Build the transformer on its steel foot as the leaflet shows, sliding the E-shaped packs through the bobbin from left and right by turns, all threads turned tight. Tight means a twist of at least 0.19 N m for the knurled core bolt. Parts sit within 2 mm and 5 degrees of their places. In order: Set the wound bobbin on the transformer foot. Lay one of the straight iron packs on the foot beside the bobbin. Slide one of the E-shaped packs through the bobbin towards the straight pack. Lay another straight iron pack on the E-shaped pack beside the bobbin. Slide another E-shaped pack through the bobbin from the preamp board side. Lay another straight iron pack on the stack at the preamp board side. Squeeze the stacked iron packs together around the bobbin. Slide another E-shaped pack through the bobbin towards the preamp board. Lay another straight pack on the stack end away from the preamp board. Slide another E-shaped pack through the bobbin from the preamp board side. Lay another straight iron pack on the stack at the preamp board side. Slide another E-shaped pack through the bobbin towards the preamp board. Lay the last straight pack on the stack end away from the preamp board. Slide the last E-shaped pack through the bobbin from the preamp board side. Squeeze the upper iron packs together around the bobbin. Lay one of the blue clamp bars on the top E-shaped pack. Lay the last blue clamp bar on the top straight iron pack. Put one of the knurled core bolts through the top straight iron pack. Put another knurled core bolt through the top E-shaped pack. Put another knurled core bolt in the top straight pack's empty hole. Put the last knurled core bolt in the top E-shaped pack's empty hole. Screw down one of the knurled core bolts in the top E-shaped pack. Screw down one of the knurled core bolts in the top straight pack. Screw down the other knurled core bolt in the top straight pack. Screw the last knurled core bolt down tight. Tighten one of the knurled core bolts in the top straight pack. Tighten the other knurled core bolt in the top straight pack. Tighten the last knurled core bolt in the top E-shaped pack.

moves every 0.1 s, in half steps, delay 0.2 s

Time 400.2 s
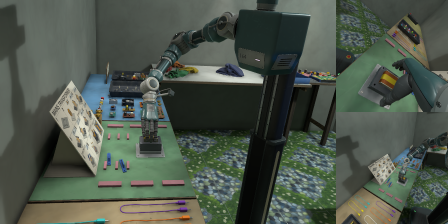C521 R490639548501600500515500401096t515488623i522606624m504606625r487607621l472605602e519546629

R503494497
hold
hold
hold
Ri499500500m500493500r500498500
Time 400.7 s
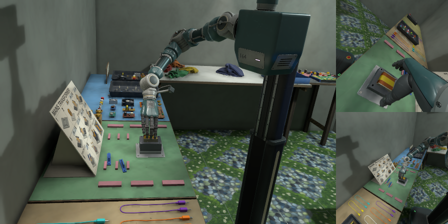C521 R490636548501600500515500401096t515488623i522606624m504606625r487607621l472605602e519544630

Ri497500500m500467494r500480501l500492504
Ri495500500m501445473r501449487l503463506
Ri495500500m502451457r502439458l507439486
Rm502474462r502459449l506447457
Rl504476454
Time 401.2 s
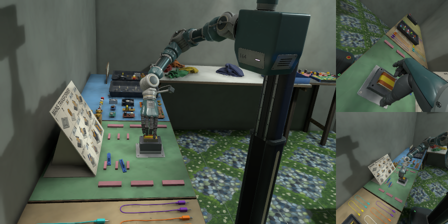C521 R490636548501600500515500401079t515488623i518606624m504558608r488566615l474578609e519544630

Rm500498493l500498474
Rm500500494l500501494
Rr501500498l501500498
Rr501500498l500500498
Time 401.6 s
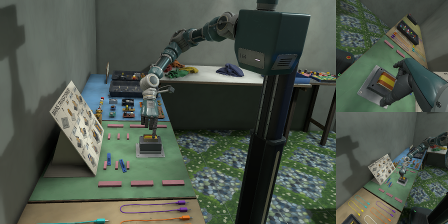C521 R490636548501600500515500401071t515488623i515604624m506543578r490539570l479539562e519544630

Rr500500498l500500498
hold
Rr500501499
R497498491500498500500t500510501i500495501r500501498
R484498474500496500500t500516501i500489501
R468498454500494500500t500515501i500488501
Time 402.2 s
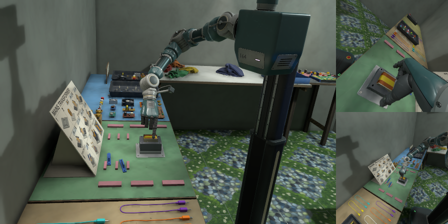C521 R490636548501600500515500401071t515488623i515604624m506544574r490539567l479539560e519544630

R455500435500492500500t500512500
R446500422500490500500i500492499
R439500414501488502500t500511500i500493500r500500499l500500499e456554420
R436506411501488502500t500501500i500501499r500501500l500501500
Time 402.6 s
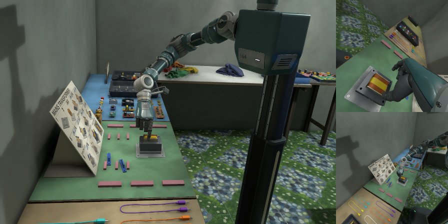C521 R484636539501600500519499402047t515505624i516590626m506544574r490540566l479539560e515552623

R438518412500488500500i500499500r500500501
R448530421500490500500r500500501l500500501
R458538437501492502500
R468538454499494503500
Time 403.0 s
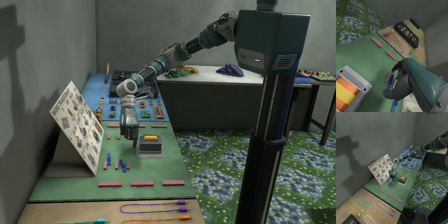C521 R469638520502600500528499404040t515511624i516587625m506544574r490540566l479539559e506564603

R480530469499496503500
R489516483501498502500
R498506494501498502500
R502500499
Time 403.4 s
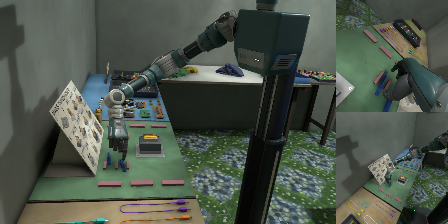C521 R461646510501600499533499406040t515509624i516584626m506544574r490540566l478539560e502570587

hold
hold
hold
R509512501
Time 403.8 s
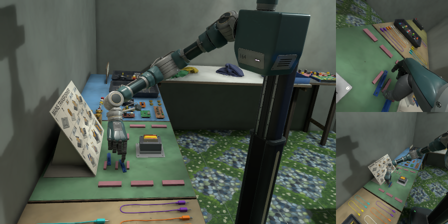C521 R461647509501600500534499406040t515509624i516584626m506544574r490540566l478539560e502570585

R515524505
R513528506
R507524502
R506522498
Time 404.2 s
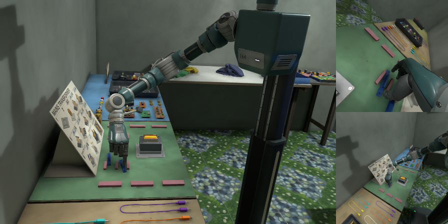C521 R462651510501600500534500406040t515509624i516584626m506544574r490540566l478539560e503572585

R504520499
hold
hold
hold
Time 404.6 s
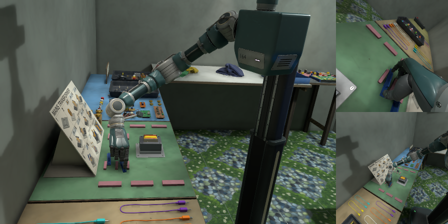C521 R463655510501600500534499406040t515509624i516584626m506544574r490540566l478539560e504574583

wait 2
Rt500506500i500495500
Rt500511500i500489500
Rt500512500i500489500
Rt500502500i500497500
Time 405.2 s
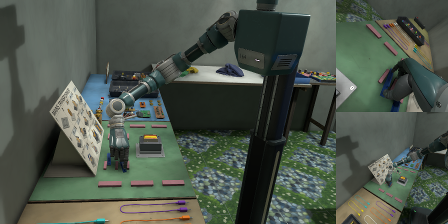C521 R463655510501600500534499406035t515512624i516581626m506544574r490540566l478539560e504574583

Rt500502499i500496499m500500499r500500498l501500498
Rt500503499i500495499m500500497r500500497l501500497
Rt500505499i500494499r500500497
Rt500506500m500500497r500500497l500500497
Rm500500497r500500497
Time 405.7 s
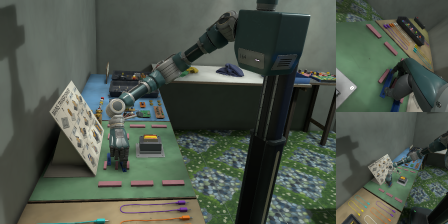C521 R463655510501600500534499406027t515517624i515575625m506544572r490540564l479539558e504574583

Rm500500497l500501498
Rm500500497r500501498
R503490501
R503472501
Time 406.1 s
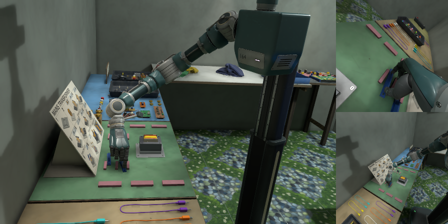C521 R463655510501600500534499406027t515518624i515575625m506544568r490540561l479540555e504574583

R507450512500512500500
R516432532500534500500e507464589
R527428550500552500500e519450617
R533430562500564500500
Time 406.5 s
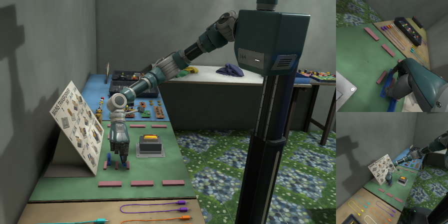C521 R463648511501600500527500404027t515518625i515575625m506544567r490541560l479540555e504572588

R536444564497570499500
R539462560497570499500e554466589
R538478558499570498500e569492573
R536490559499570498500e569498560
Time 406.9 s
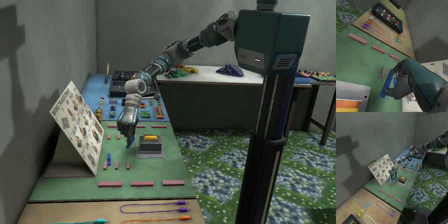C521 R470635525500600500480500402027t515518625i515575625m506544567r490541560l479540555e510560613

R535496562499570498500e565498551
R536500565500572500500
R538502569502576499500
R538502569502578499500
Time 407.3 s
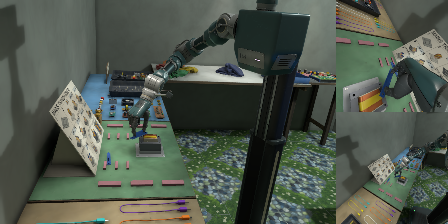C521 R477633538501600499434500425027t515518625i515575625m506544567r490541560l479540555e524558627

R535502566502574499500
R531512555502562499500
R524524538502546499500
R514534516502526499500
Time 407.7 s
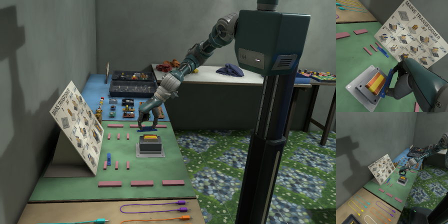C521 R484633551501600499406501465027t515518625i515575625m506544567r490541560l479540555e541562633

R506536500
R502522495
hold
hold
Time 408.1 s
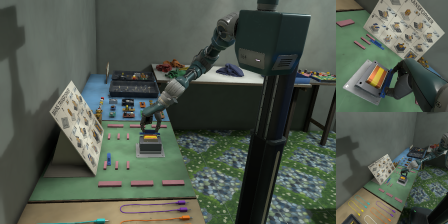C521 R487640556501600500401501486027t515518625i515575625m506544567r490541560l479540555e550569630

hold
hold
R501500497
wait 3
R504504492500498500500
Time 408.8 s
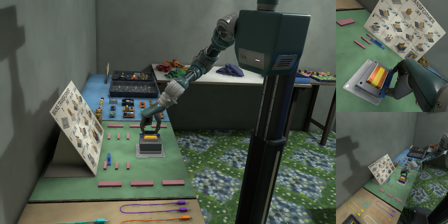C521 R487640556501600500401501486027t515518625i515575625m506544567r490541560l479540555e550570630

R504508488
R503508490
R501504497
R502502499
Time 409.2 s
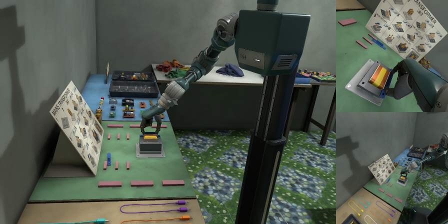C521 R487641554501600500401501485027t515518625i515575625m506544567r490541560l479540555e550571629

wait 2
Rt500504500i501496500l500500499
Rt500501500i500499500
Rt500499500i500501500l500500501
Rt500499500i500501500l500500501
Rt500498500i500502500
Rt500497500i500502500
Rt500494500i500506500m500500501r500500501
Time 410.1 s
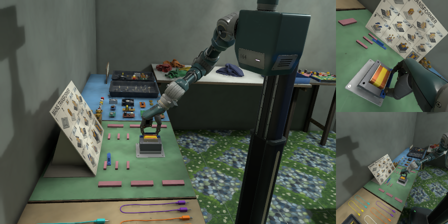C521 R487642554501600500401501485029t515516625i515577625m506544567r490541560l478540555e551572628

Rt500494500i500507500m500500504r500500502l500500502
Rm500500505r500499504
Rm500500505r500499504
Rr500500502l500500502
Rm500500502r499500502l501499503
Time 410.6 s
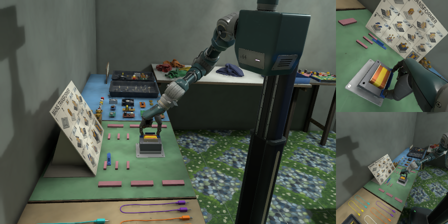C521 R487642554501600500401501485039t515510625i515584625m506544570r491540562l478540556e551572628

hold
Rm500500501r500500501
hold
R502496499
R499480498500498500500
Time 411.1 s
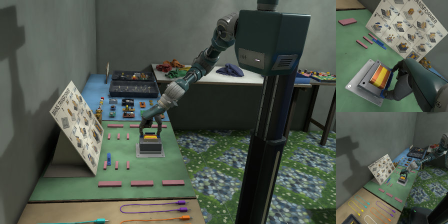C521 R487642554501600500401501485040t515509625i515584625m506544574r490540566l479539560e551572628

R492462496500492500500
R474462480500472500500
R456472461500450500500
R441482449500434500500
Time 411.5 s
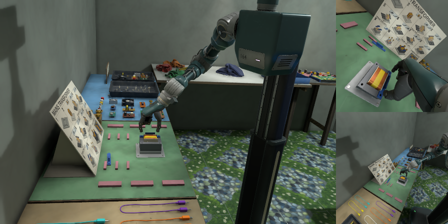C521 R486637554501600500402501480040t515509625i515584625m506544574r490540566l479539560e549569630

R435486445500428500500
R436490447500430500500
R439492450498432501500
R443496455498436501500
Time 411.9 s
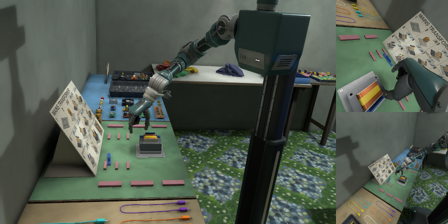C521 R475634545502600501419502442040t515509625i515584625m506544574r490540566l479539560e530560629

R445500458498440501500
R446508456498440501500
R445520454499438503500
R446530451499436503500
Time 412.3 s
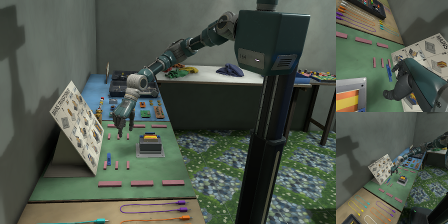C521 R460634534502600501460501408040t515509625i515584625m506544574r490540566l479539560e515557620

R451542452498440501500
R456550456498444501500
R469544469501456502500
R480530480501470502500
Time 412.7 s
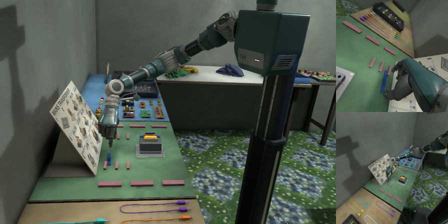C521 R448641524501600500504499400040t515509625i515584625m506544574r490540566l479539560e505566599

R491516493501486502500
hold
hold
hold
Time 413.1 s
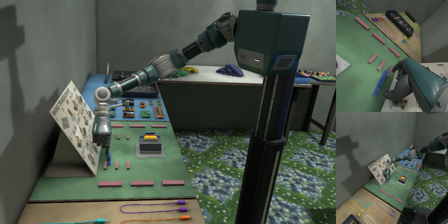C521 R443647520501600499522499403040t515509625i515584625m506544574r490540566l479539560e500569581

hold
hold
R511510500
R518522502
R517528505
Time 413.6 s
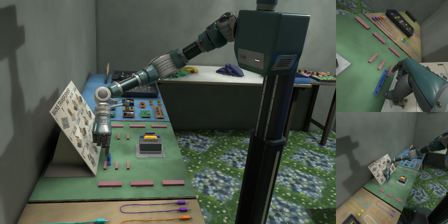C521 R443647520501600499522499402040t515509625i515584625m506544574r490540566l479539560e500569581

R510526503
R506524500
R504518499
R504508499
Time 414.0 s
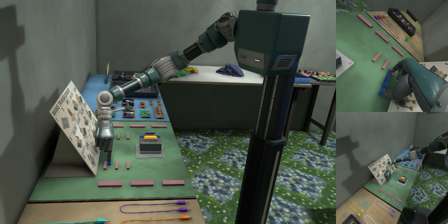C521 R446652521501600500522499402040t515509625i515584625m506544574r490540566l479539560e501571581

hold
hold
R503498501
hold
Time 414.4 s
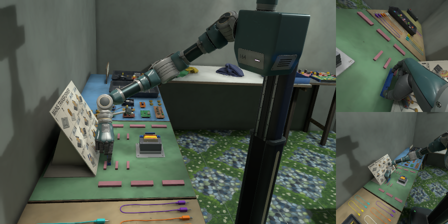C521 R446655521501600499522499402040t515509625i515584625m506544574r490540566l479539560e502572579

hold
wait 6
Rt500504500i500495500
Rt500510500i500489500
Rt500510500i500488500
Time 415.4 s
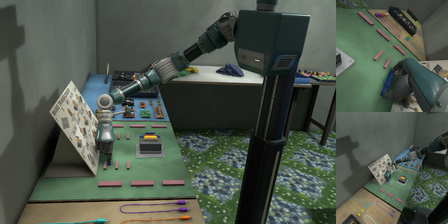C521 R446655521501600499522499402040t515509625i515584625m506544574r490540566l479539560e501572579

Rt500510500i500495500
Rt500500499i500498499
Rt501502499i501495499m500500497r500500498l500500498
Rr500500497
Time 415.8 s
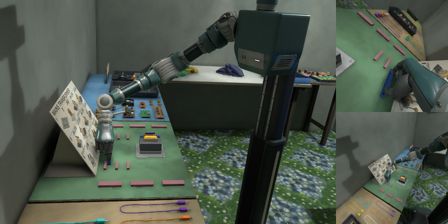C521 R446655521501600499522499402027t515518625i515576626m506544574r490540566l479539560e501572579

R504496499t500505500i500494500m500500497r500500497l500500497
Rm500500497r500500497
Rt500506499m500500497r500500497l501501498
Rt500507499i500494499m500500497r500501498l500501498
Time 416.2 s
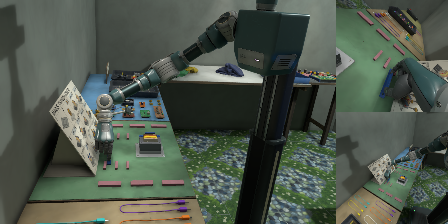C521 R446655521501600499522499402028t515516624i516574625m506544571r490540563l479539557e502572579

R504488501
R504472501
R510454505502512499500t500505499i501494499r499501499l500500499e501482549
R524436508500528500500
